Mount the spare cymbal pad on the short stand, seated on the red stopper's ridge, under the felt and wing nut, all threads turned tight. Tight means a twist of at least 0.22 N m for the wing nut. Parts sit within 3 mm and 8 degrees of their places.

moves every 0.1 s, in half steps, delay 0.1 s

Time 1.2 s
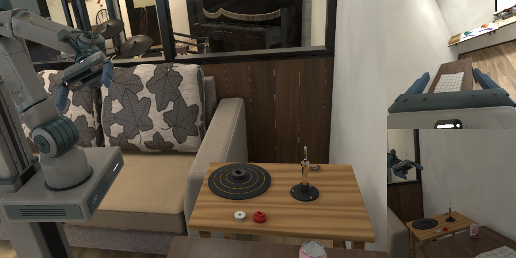C525 R429556428511527404406533499110e343519515

hold
B505500500
B517500500
B534500500
B548500500
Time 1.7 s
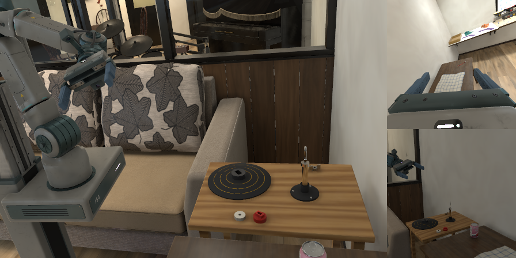C525 R433556428511527404406533499110e346519514

B555500500
B554500500
B547500500
B534500500
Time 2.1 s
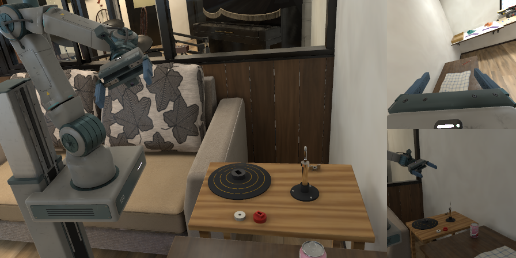C525 R458556424511527404406533499110e371519510

B517500500
hold
hold
hold
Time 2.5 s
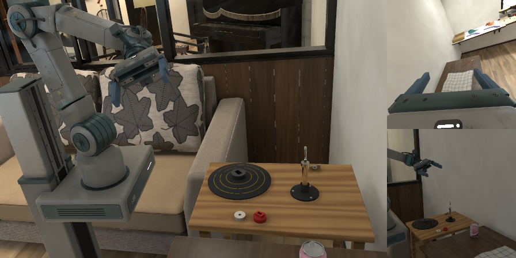C525 R461556423511527404406533499110e375519510

hold
hold
hold
R518514503501494504460
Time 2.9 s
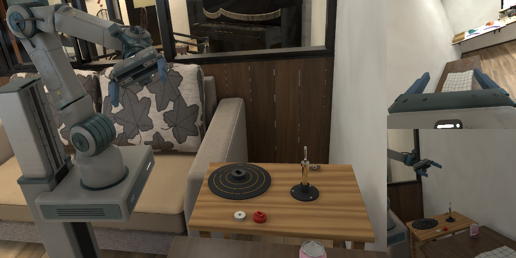C525 R461556423511527404406533499110e375519510

R539530507503486509500
R563548510504478515500
R579560515505472517500
R584568518507468519500
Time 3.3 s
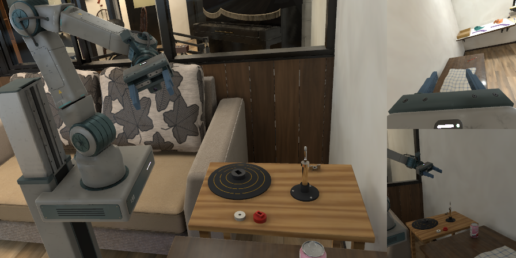C525 R473565425521531407404524486070e382516506

R584572520507466521500
R578572521507466521500
R576572521507466519500
R571570522507468519500
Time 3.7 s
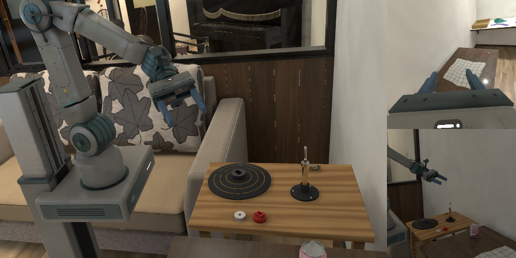C525 R488578429535538415406513467070e391514501

R567572523507468521500
R563572525507466521500
R559572526507466519500
R554570527507468519500
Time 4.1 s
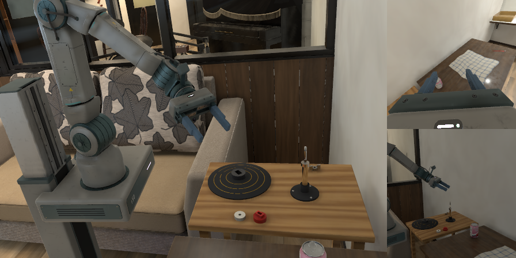C525 R503595435549549428417500444070e406513495

R550570527507468519500
R546570526507466521500
R542570527507466521500
R538570529507468519500
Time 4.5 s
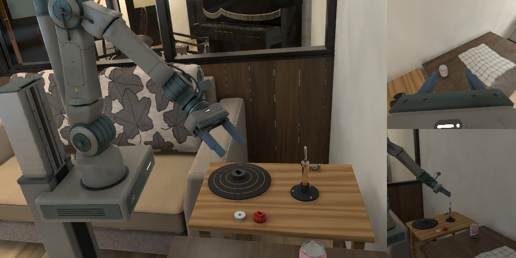C525 R512610441556560443433492426070e418514490

R534570530507468519500
R529570531507468521500
R525570531507468521500
R521570532507468519500
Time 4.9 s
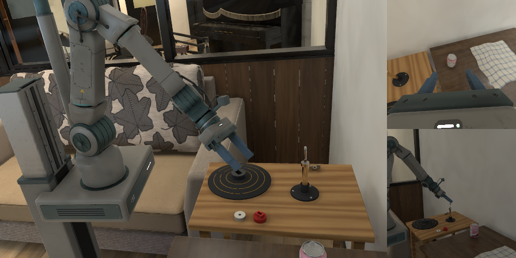C525 R519625447557571459454487412070e429517485

R517570531507468519500
R513574535507468519500
R512578538507468521500
R512582538507468521500
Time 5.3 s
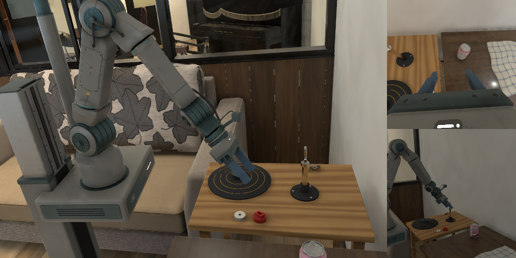C525 R522640454553581476477487404070e440521479

R512584540507468519500
R510588540509468520500
R510588540509466520500
R510588540507466521500
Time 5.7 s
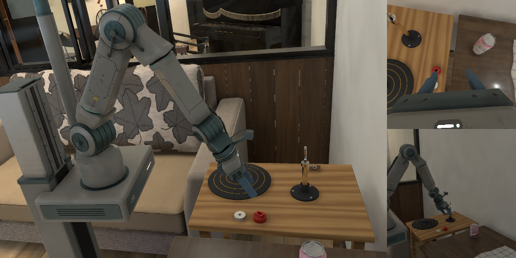C525 R524658463545589493502491400070e453530470

R510588538505468521500
R511588534505468519500
R508584528507470519500
R506566515506476515500
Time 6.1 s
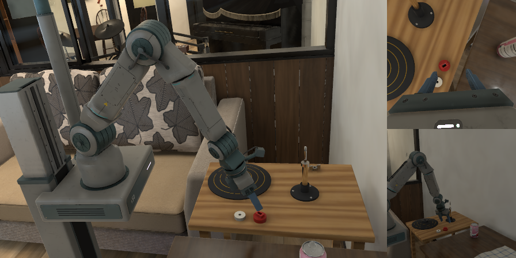C525 R526677470531595505526497403070e468542469

R504546511504482511500e539536510
R501524504e522518512
Re509506508
R500500500500500500500
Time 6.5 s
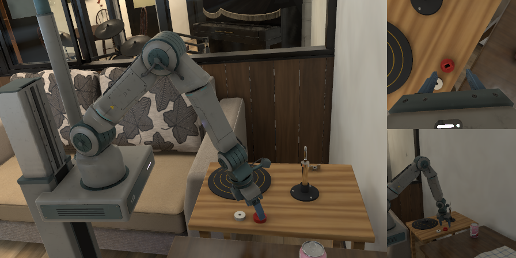C525 R526683471526596510534500406070e474547470

hold
hold
R506510511
R513522520
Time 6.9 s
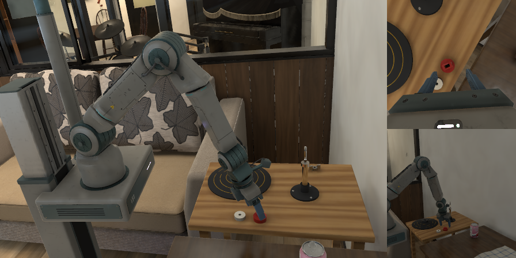C525 R527684472526596510534500406070e474547471

R516538523
R515544517
R511540510
R508528503
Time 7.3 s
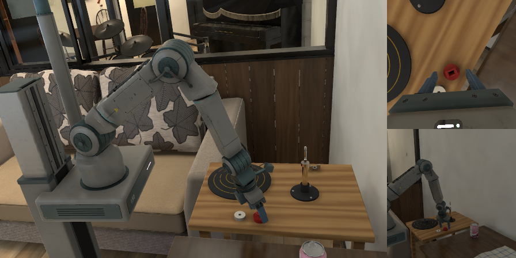C525 R530692475526596509534500406070e479554470

R502516500
hold
hold
R500500500500500500483
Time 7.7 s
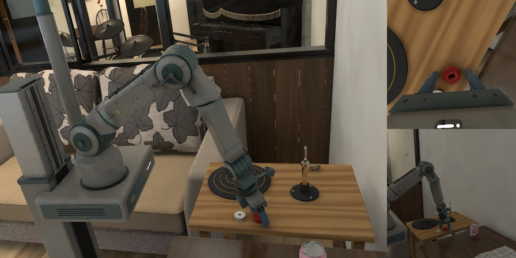C525 R530694475526596510533500406070e480556469

hold
hold
hold
R500500500500500500460
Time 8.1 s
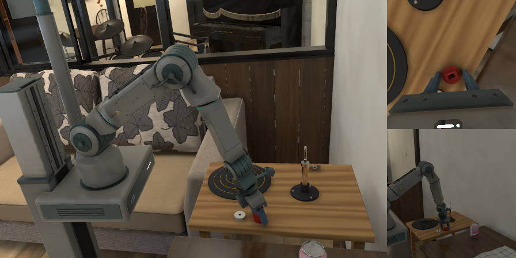C525 R530694475526596510533500406053e480556469

R500500500500500500460
R500500500500500500490
R500500500500500500490
R500500500500500500490
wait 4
R503478505500502500500
R511454510500506500500
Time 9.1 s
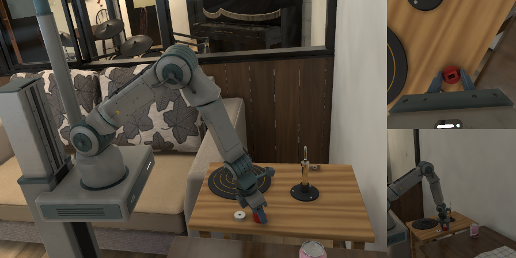C525 R530693476526596510533500406042e480555470

R527436521500518500500e488456585
R541428533500530500500e489460618
R552424543500536500500e487466640
R553420547500538500500e483478641
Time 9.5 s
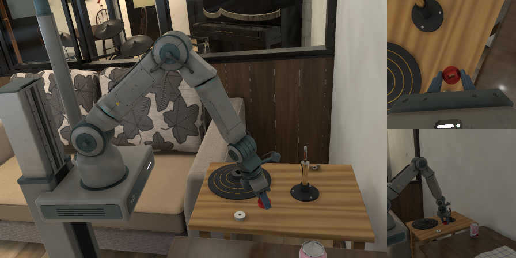C525 R536680480527596506518501402042e478548484

R555420546498538500500e478488632
R554420543498538500500
R553420545500538500500
R553420545500538500500
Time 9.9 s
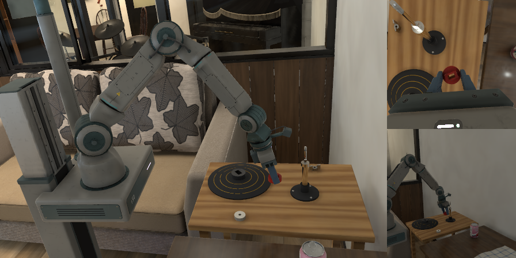C525 R549662491527596497488500401042e473545516

R552420543500538500500
R550424541500538500500
R547434536500538498500
R543448533500536498500
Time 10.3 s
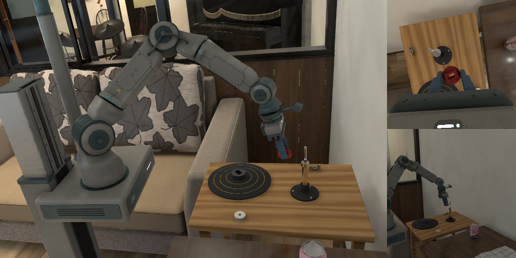C525 R559646499525596489462500408042e470550531

R536474530500530500500
R528498525500522500500
R518508513
hold
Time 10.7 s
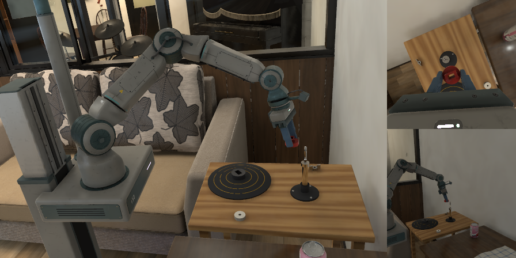C525 R566643505523596485447500415042e472556536

hold
hold
R519502497500502500500
R537504494
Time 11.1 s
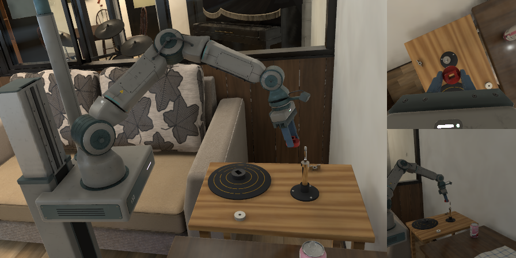C525 R567643504524596485447500415042e473557536

R548508492
R546508493498502500500
R529510497
R512514498
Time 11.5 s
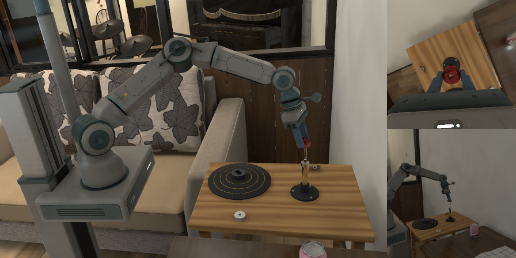C525 R575645503523596484446499416042e480564533

R502522500
R500530500
R500546500
R500554500
